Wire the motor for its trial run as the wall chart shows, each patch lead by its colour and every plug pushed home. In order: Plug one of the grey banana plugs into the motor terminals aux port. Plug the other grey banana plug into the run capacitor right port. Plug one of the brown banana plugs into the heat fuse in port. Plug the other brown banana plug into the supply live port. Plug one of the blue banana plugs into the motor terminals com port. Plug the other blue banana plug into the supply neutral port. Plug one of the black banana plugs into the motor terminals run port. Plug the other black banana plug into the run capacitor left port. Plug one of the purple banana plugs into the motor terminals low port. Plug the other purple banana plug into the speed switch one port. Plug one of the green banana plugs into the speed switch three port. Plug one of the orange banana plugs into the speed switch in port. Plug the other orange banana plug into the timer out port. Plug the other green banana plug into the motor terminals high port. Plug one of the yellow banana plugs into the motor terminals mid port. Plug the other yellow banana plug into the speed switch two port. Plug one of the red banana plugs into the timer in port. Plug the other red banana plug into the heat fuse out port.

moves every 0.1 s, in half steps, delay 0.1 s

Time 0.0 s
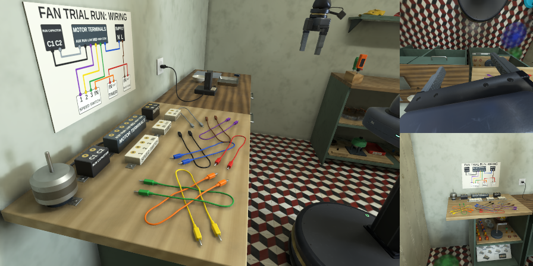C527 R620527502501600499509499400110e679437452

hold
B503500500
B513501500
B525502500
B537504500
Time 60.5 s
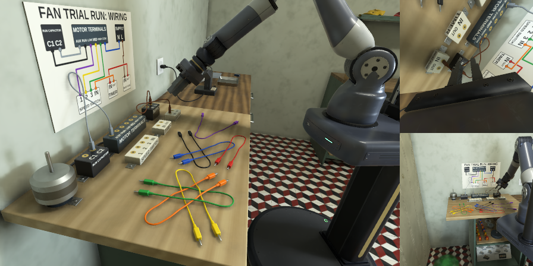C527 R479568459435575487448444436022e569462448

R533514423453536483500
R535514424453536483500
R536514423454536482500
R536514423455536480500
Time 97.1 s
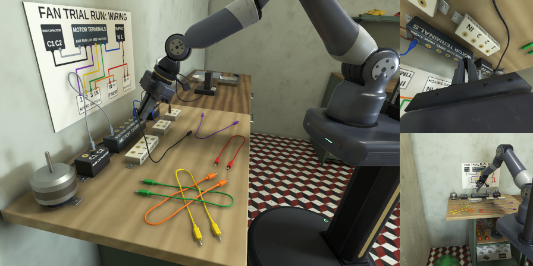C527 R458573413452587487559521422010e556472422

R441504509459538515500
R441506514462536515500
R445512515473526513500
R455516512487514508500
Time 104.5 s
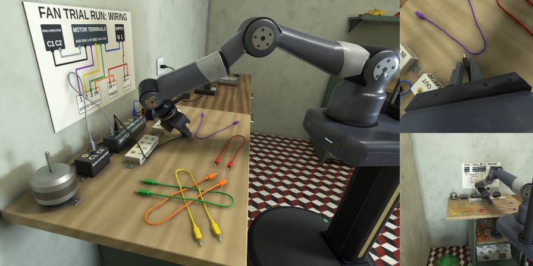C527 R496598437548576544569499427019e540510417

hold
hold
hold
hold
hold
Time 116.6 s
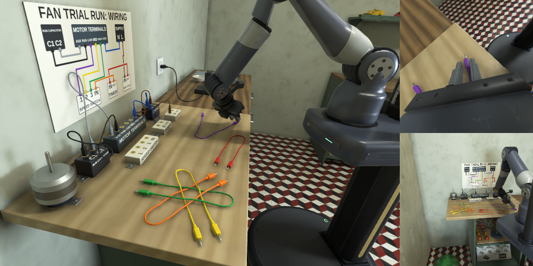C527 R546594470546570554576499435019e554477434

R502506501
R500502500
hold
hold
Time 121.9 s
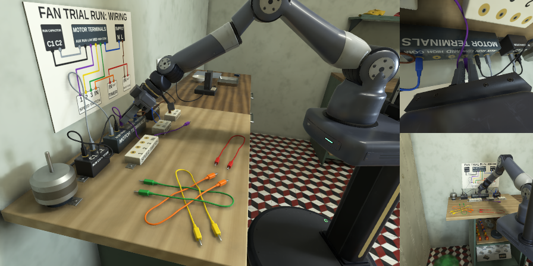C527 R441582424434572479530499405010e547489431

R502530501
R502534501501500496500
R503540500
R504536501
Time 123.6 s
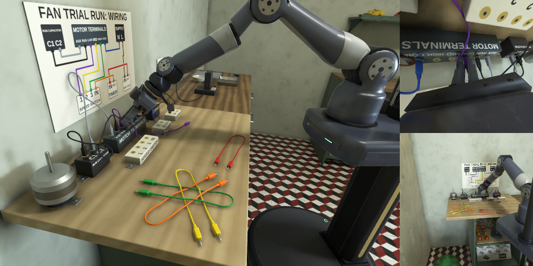C527 R441584424435573479530499405010e546490431

hold
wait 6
R502498501500500500510
R502498501500500500509
hold
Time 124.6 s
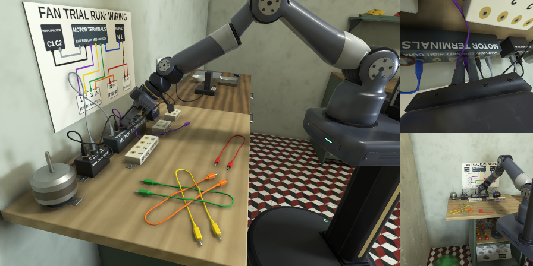C527 R441584424435573479530500405016e546490431

hold
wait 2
R518474506
R538448513500500497500
R555430520505490489500
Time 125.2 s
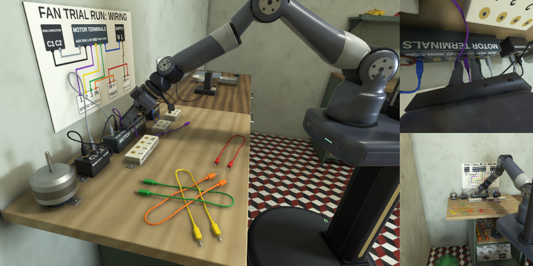C527 R442582424435573479530499405019e547488431

R564432524511478481500
R569446530517470473500
R571468539523466465503
R568492546529466459500
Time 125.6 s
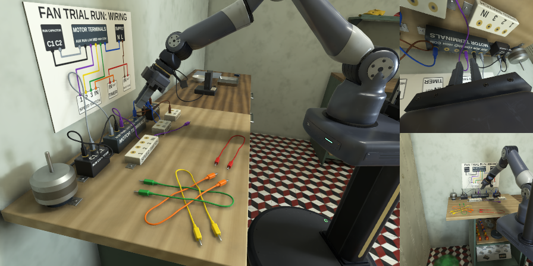C527 R455568429448582477543502410019e556473434

R565508550532470456500
R561518549533476455500
R558520549534480453500
R556522548537484453500
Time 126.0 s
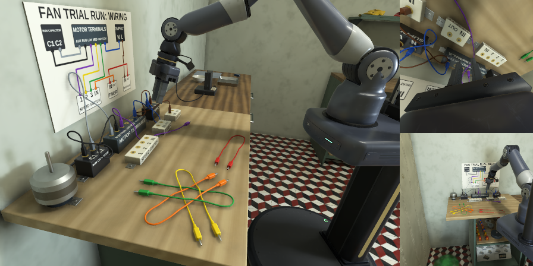C527 R469569439481597488563503422022e555474435

R554522544540486452500
R551524542541490453500
R548530540543494454500
R540540534542496456500
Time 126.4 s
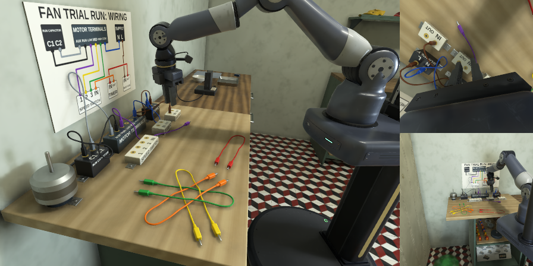C527 R481574448516598515571500430022e549484432

R533546529542498459500
R523544519535500469500
R515538511524502480500
R508526506511500491500
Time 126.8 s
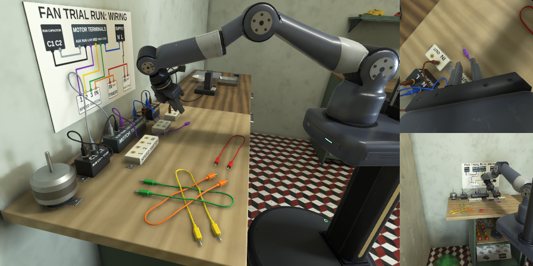C527 R487583454542581541572498431022e541504427

R505516504505500496500
hold
R502502501
R502500501
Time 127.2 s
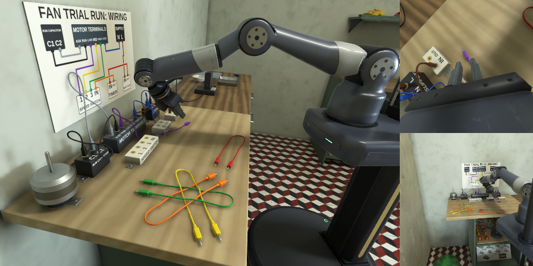C527 R488587455546576546572499430022e540511426

hold
hold
R512508511500498500500
R522520521
R529530528500496500500
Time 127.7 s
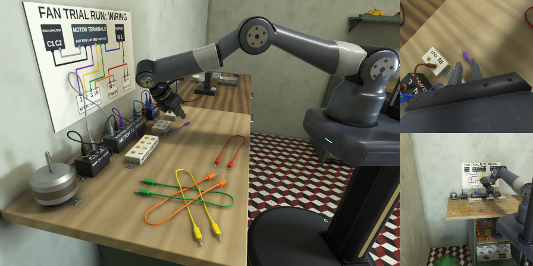C527 R490588457545576546572499431022e540510427

R528538530
R521538522
R510530510500498500500
R503520502
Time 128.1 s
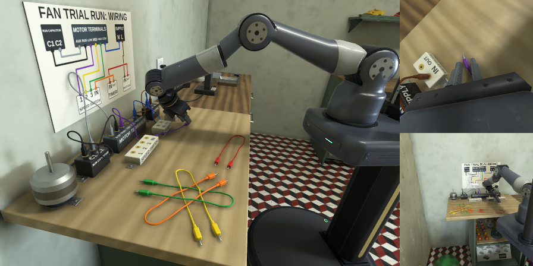C527 R494596462545576547573499432022e541508430

R503510500
hold
R502504501
R502504501497500500478
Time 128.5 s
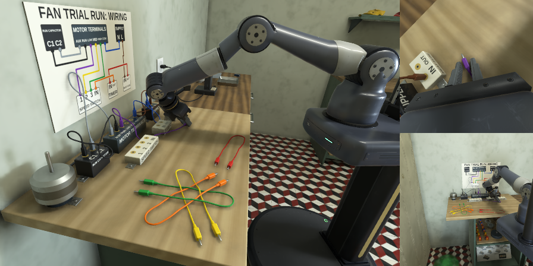C527 R494598462544576548574499432022e540509430

hold
R504504498
hold
hold
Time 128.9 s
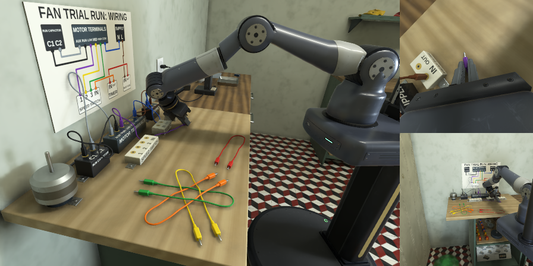C527 R494598462544576547574499433010e540509430

hold
R504478498504502505500
R504450498512506514500
R503422500523510529500
R501414498530514541500
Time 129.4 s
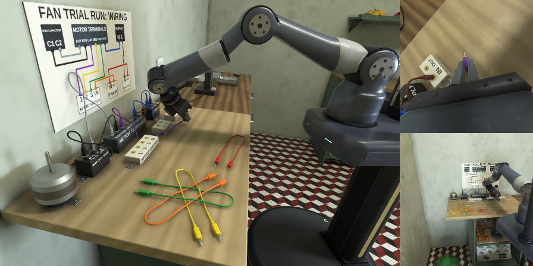C527 R494591462540576551571510431010e542503429

R496414485528512550500
R491422464526508553500
R485450435521502557500
R478480410515496558500
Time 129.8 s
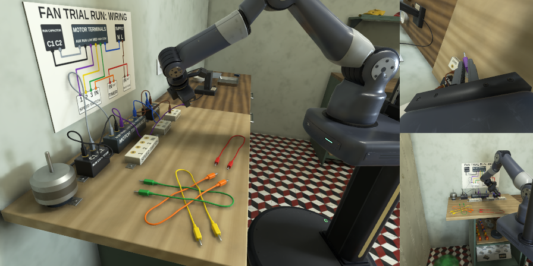C527 R493574457515574565555548432010e550482422

R476502396505494558500
R474510392496494561500
R476514394487496559500
R476514394478496558500
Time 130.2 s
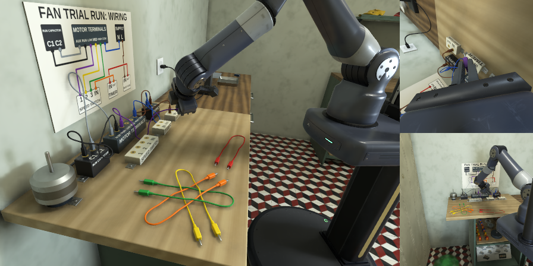C527 R487575435480571568531570436010e556474409

R476514394469498554500
R476512396462498549500
R476512396458500544500
R474512400452502539500
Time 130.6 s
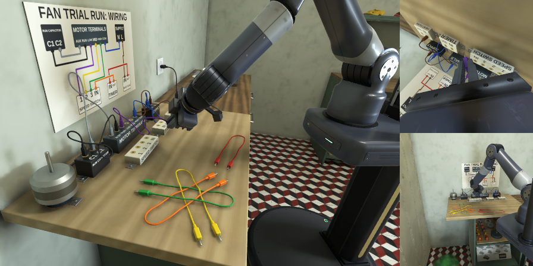C527 R481578411451570551505561421010e560472400

R464512410448504534500
R453508429448506531500
R433502459447512529500
R423498491450518525500
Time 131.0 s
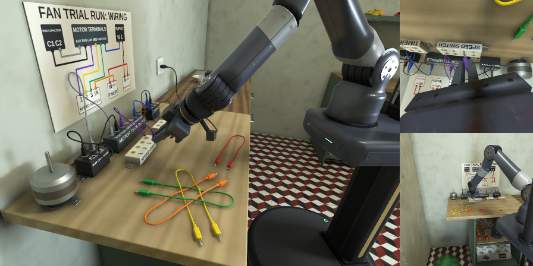C527 R471581393433570527490527404010e560473397

R429502510462516519500
R443506513475512514500
R467506511487506508500
R488506506
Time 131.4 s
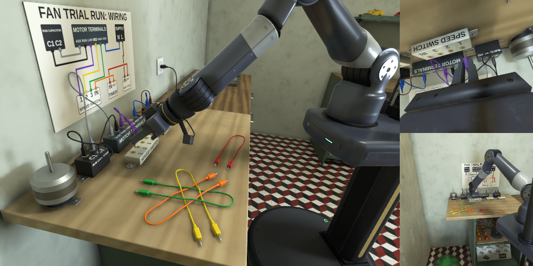C527 R458582394427566517478501402010e555480400

R498504503
hold
R502500504
hold
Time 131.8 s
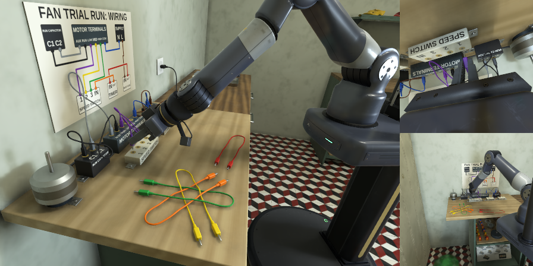C527 R457583394427566517478500402010e554481401

hold
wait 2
R500504503
R500510503
R500512503
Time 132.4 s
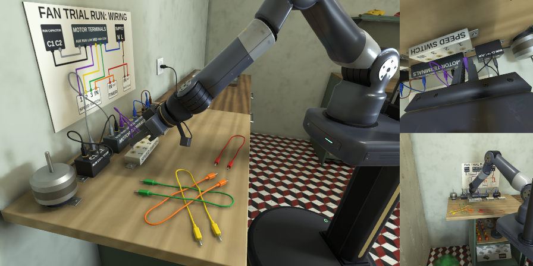C527 R457584394427566517478500402010e553482401

R502510501
R502510501
R502514501
hold
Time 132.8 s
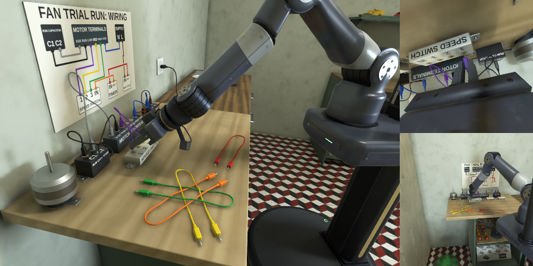C527 R457587394427566517478500402010e552484401

hold
R502500501500500500500
hold
R502502501
R502510501
R502518501
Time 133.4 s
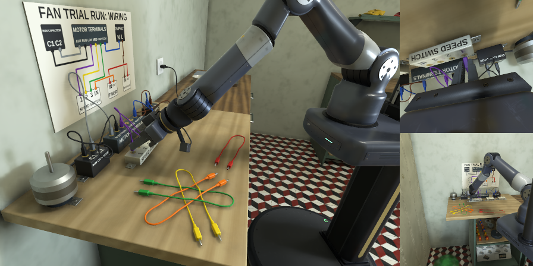C527 R457588394426566517478500403010e552485400

R502524501
R502526501
R502522501500500497500
hold
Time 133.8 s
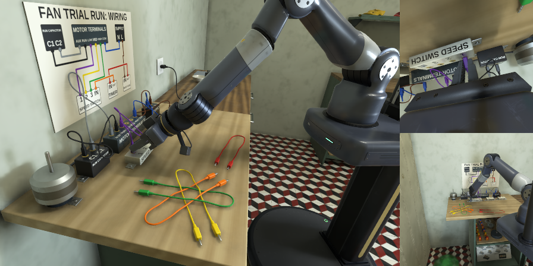C527 R457589394425564517478500403010e551486400

R502514501
R502506501
R502498501
R502492501
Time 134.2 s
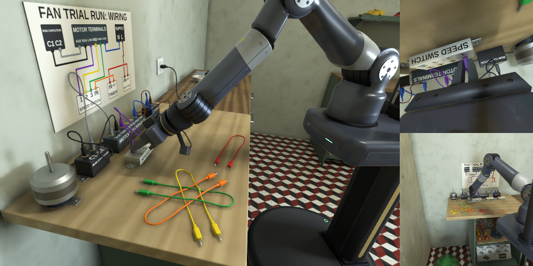C527 R457589394426565517477501403010e551486400

R502490501
hold
hold
R502498501
hold
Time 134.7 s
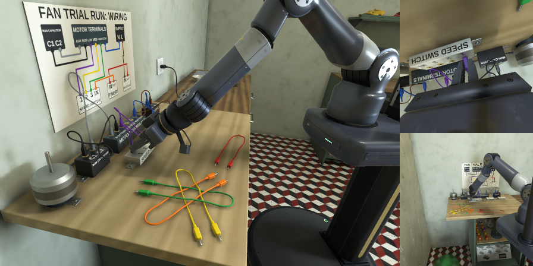C527 R457589394427566517478501403010e552486400

hold
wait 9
R502498501500500500510
R502498501500500500509
hold
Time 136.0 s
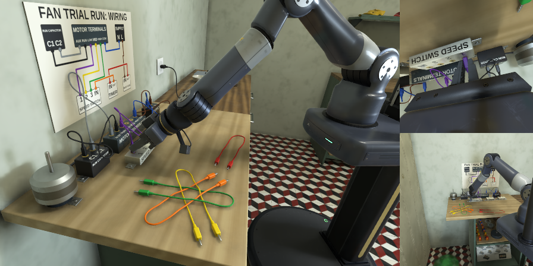C527 R457589394427566517478501403015e551486400

hold
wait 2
R521474498500498500500
R539448494501496498500
R546438491511488495500
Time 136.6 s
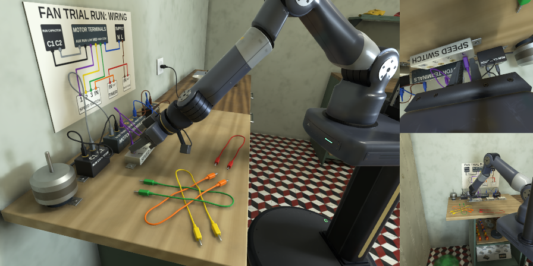C527 R458588394427566517478501402019e553484400

R543450492525478493500
R535464493535468493500
R527474493543460492500
R523480492544458490500
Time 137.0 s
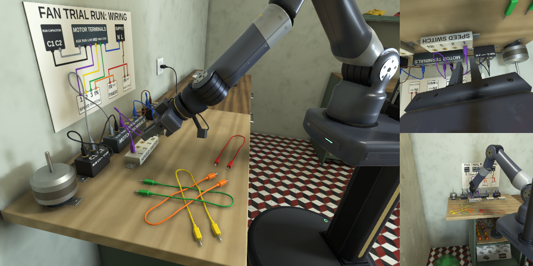C527 R467577392427567516494517402019e560472400

R524480488544458490500
R523484485546460491500
R522488484546458491500
R521492481544458490500
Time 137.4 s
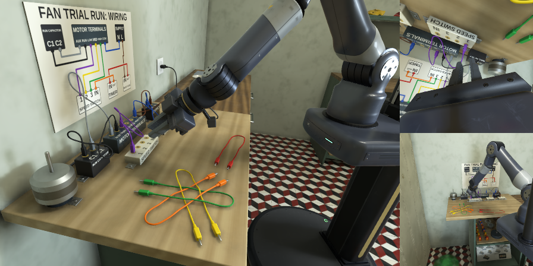C527 R472573389428567516526548416019e564468399

R520494480544458490500
R519500477544456490500
R518502476544456490500
R515504476544458490500
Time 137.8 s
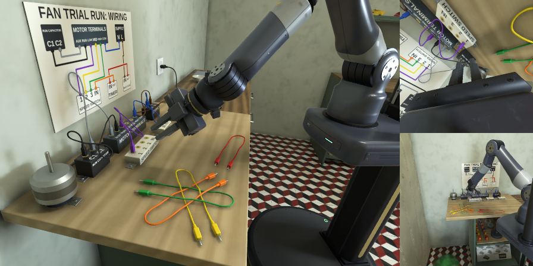C527 R475572384428568515553568450019e566467396

R515506476546458491500
R513508475546456491500
R512510477544456490500
R512510477543456492500
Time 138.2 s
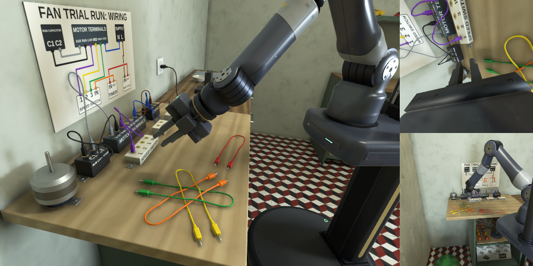C527 R478574378429568515568573494019e567467393

R513508475543456492500
R512508477544456490500
R512510477544456490500
R512514477543456492500
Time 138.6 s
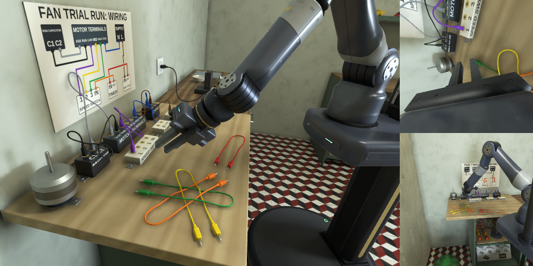C527 R481576373429569514568561540019e567469390

R511516478543456492500
R510516480543456492500
R507518483546456491500
R504524488546458491500
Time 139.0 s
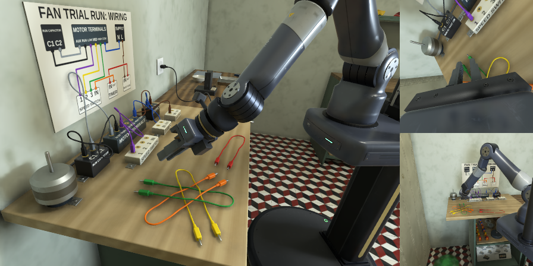C527 R482580367430570514552537577019e567471386

R501526491541460490500
R500520497533468492500
R500514503524480495500
R500506503514488498500
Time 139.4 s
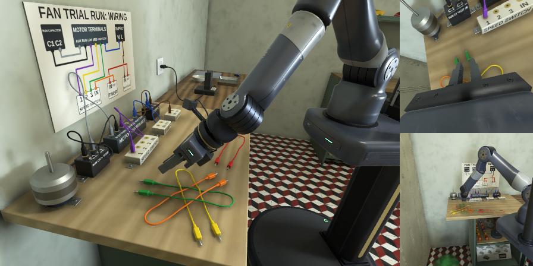C527 R483585365431571515528507596019e566476383

R502502501507494497500
hold
R500500503500500500500
hold
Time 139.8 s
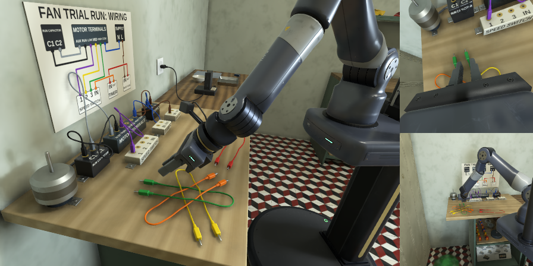C527 R483586365432571516523499597019e565477383

hold
R503496502
hold
R499500502
